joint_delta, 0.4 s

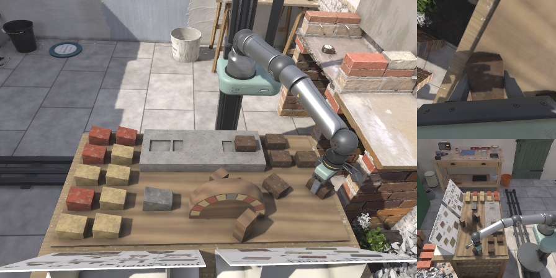R joints -9 73 25 32 -24 77 -13, 743 201 35, 0 0 -100, 58 -81 0, 56. Torso joints 496. Base. Camera 1343 -287 858, -71 8 -70, 5 100 7

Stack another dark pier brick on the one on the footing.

R539413508610506487472490
